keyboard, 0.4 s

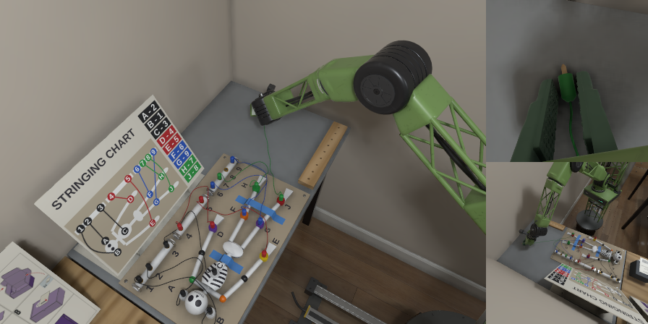R 78 973 998, 0 71 70, 100 0 0, 21. Base. Camera 979, 0 80 60, 100 0 0

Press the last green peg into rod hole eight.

> x21
